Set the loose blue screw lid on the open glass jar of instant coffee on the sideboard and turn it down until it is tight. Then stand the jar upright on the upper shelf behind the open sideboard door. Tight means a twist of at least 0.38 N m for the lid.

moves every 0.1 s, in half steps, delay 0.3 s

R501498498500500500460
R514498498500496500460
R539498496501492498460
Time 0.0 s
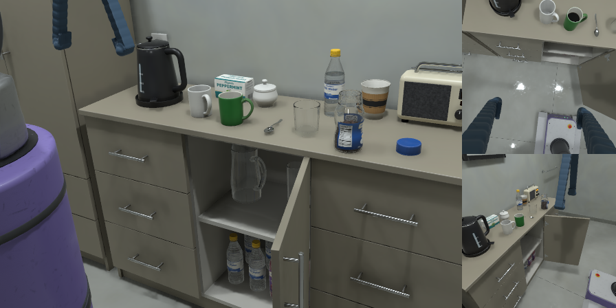C525 R410567556500600500585500448190e405395471

R568500495501484498460
R591500492502478496460
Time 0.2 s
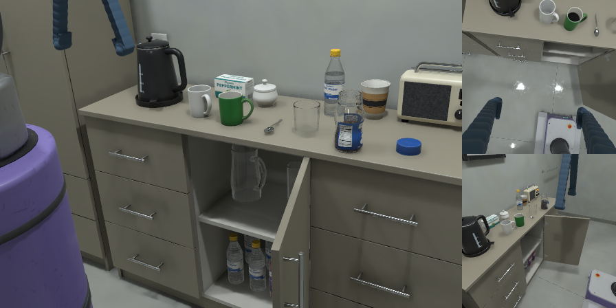C525 R411567556500600500586500448181e405395471

R611502492502472495500
R623502489501466492500
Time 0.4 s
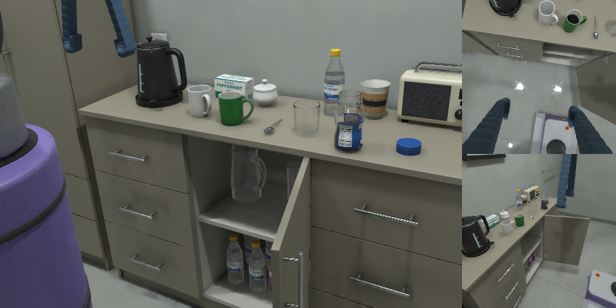C525 R416567556501600500588500452145e406395471

R630504488500460491500
R632504489500458489500
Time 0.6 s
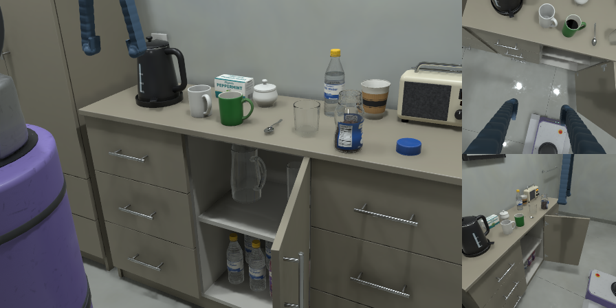C525 R430568555501600501593499463110e413395470

R634504490501456487500
R633502487499454487500
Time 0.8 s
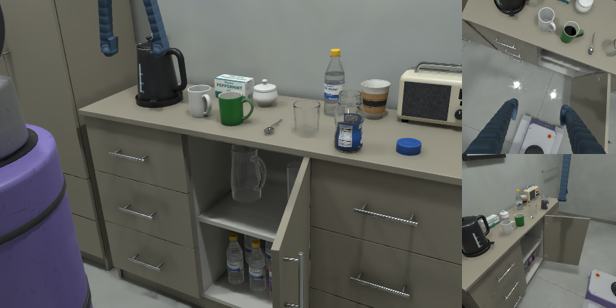C525 R440568554502600502596498473110e415395470

R633504487498450486500
R634504490498450486500
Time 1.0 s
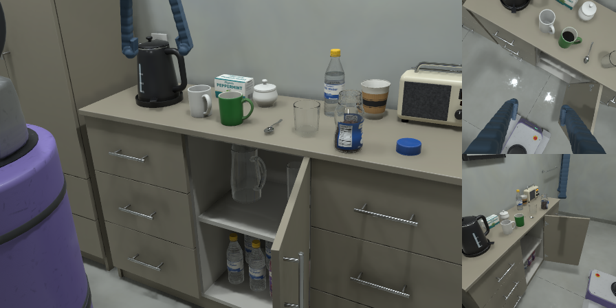C525 R455569553504600503599497489110e421396470

R634504490498448486500
R632504489497448483500
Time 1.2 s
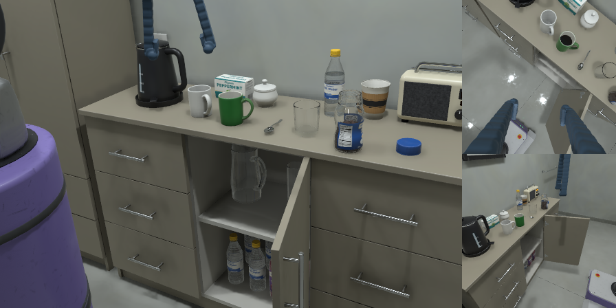C525 R473570551507600504599493512110e429397470

R634504490497448483500
R632504489497446483500
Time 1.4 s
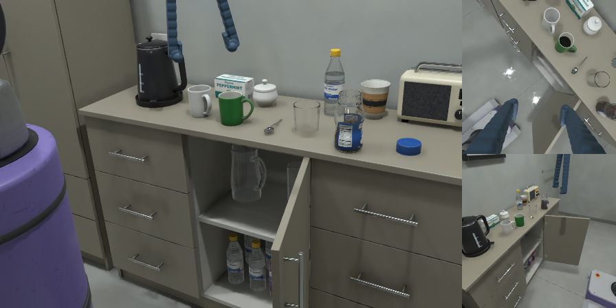C525 R483570550508600504596491525110e432398470

R635502488494446484500
R634502490494446484500
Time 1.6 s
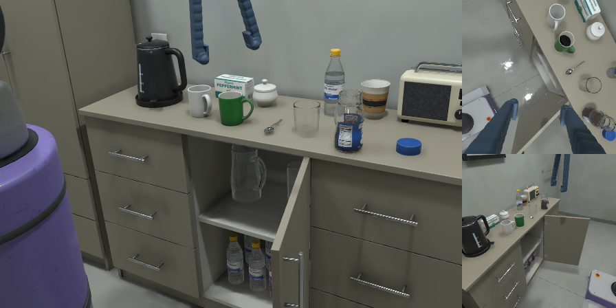C525 R501571549512599506587487548110e441401471

R631504491492446483500
R634504490493448482500
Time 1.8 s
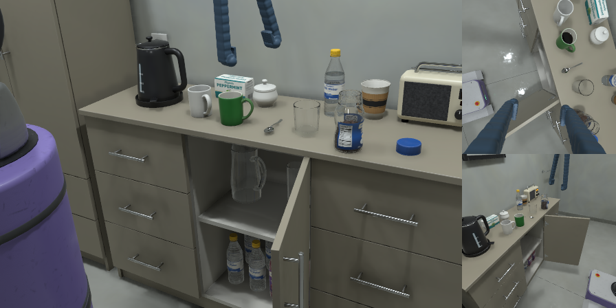C525 R516571547515599507574485565110e447403471

R632506489492450483500
R631510491492450483500
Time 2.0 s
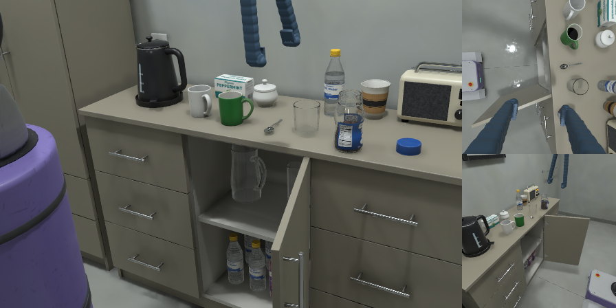C525 R530572546517598507559484579110e454406472

R632518493492450483500
R631526497492452483500
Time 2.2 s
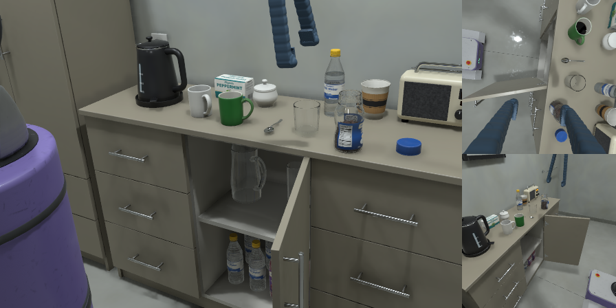C525 R540573545520598508547484587110e457408472

R626538502491454485500
R622552506491456485500
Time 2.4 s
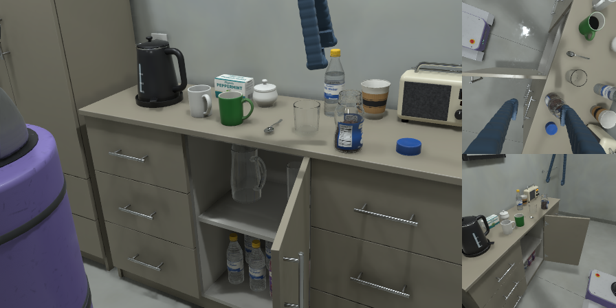C525 R555574544522597509529485595110e464412472

R613568511491460485500
R602578517493462486500
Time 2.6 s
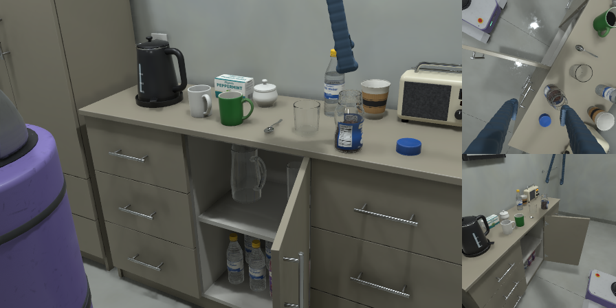C525 R569578544524597509511488599110e472417473

R591590521492464488500
R580600527493466490500
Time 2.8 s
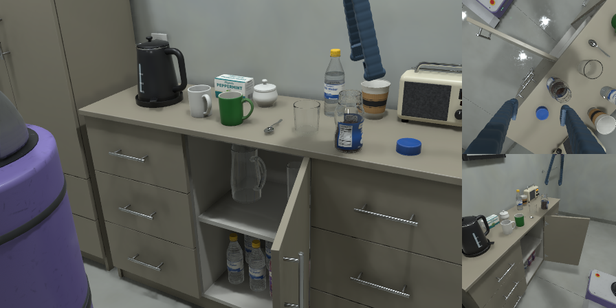C525 R581584545525596510495491599110e481425475

R566606529495476491500
R552606530500486491500
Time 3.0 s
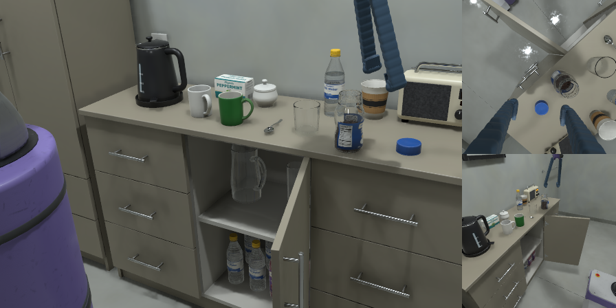C525 R592593546526596510481495598110e489434478

R538596528
R524582524502498495500
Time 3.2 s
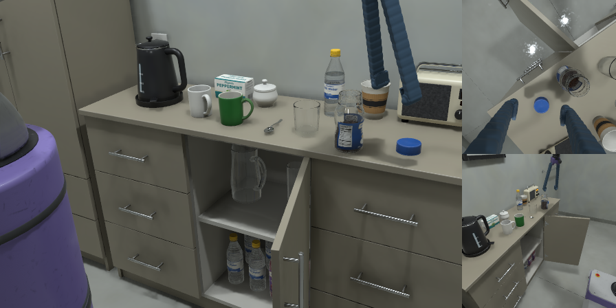C525 R600604549526596510469499595110e496445482

R517566521
R510548517
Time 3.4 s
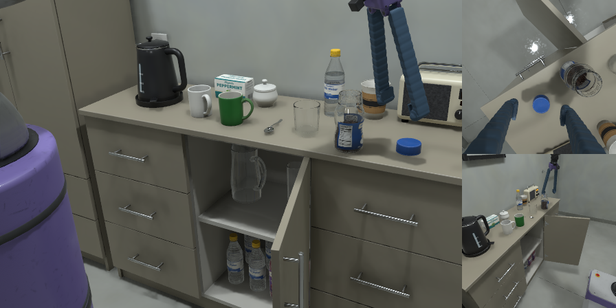C525 R606618553527596510466500594110e503461487

R505526509
R501508503
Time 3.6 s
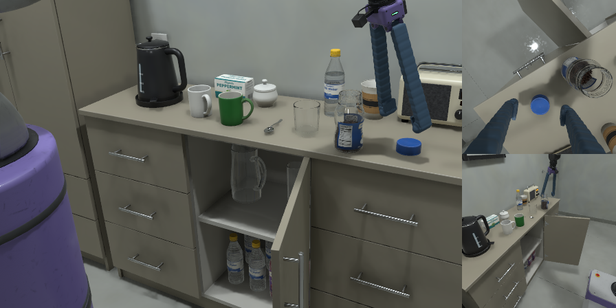C525 R608625554527596510465500594110e505465488

hold
hold
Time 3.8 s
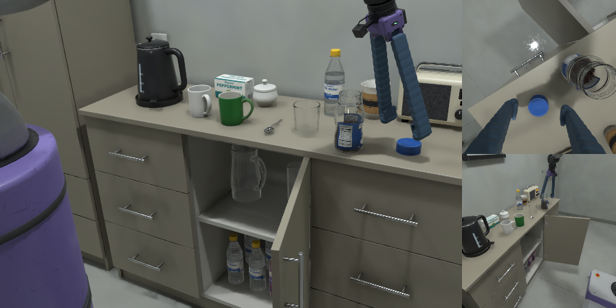C525 R609630556528595510465500594110e506471490

hold
hold
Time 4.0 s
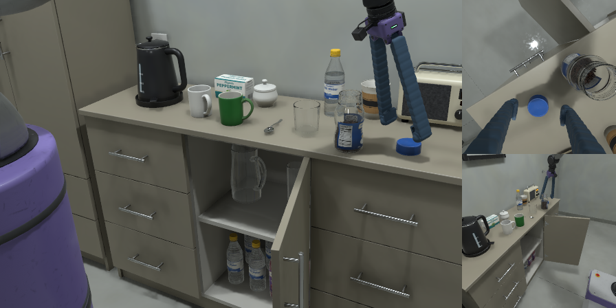C525 R609630556529595511465500594110e506471490

hold
R497494497
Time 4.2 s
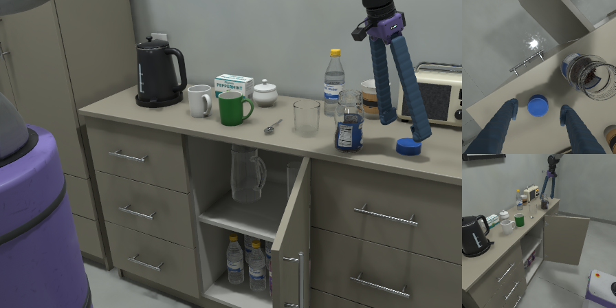C525 R609630556529595511465500594110e506471490

R497492497
hold
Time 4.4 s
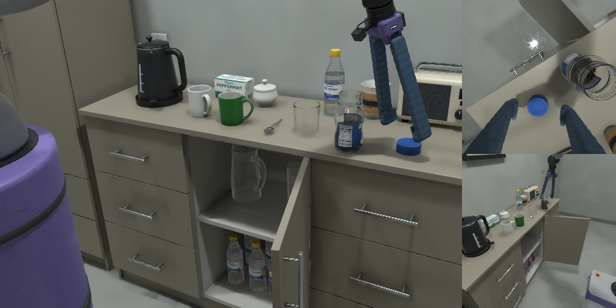C525 R609630556529595511465500594110e506470490

R499496497
hold
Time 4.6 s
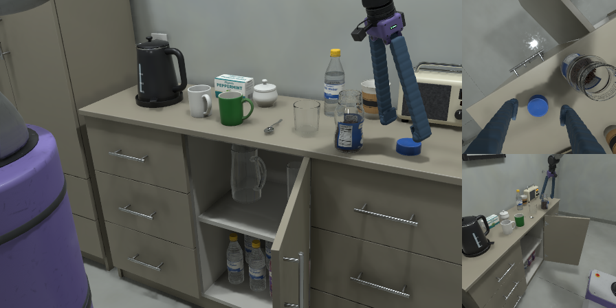C525 R609630556529595511465500594110e506470490

R501498498
R504508500
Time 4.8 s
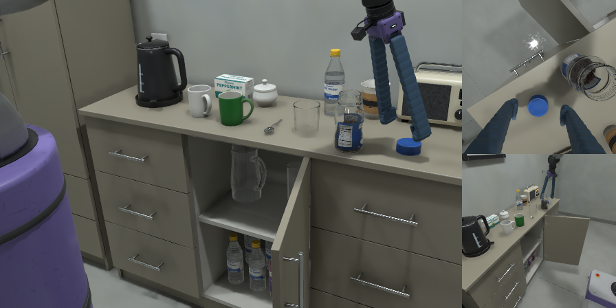C525 R609629556529595511465500594110e506470490

R509522500
R513536501
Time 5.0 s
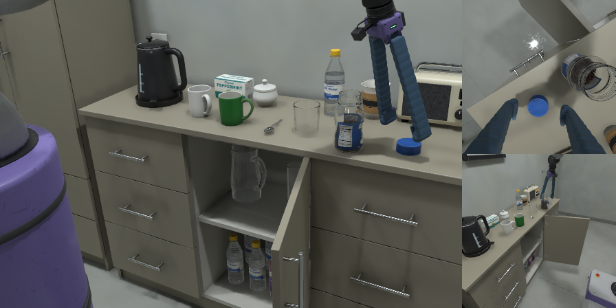C525 R609630556529595511465500594110e506470490

R516538503
R514538502
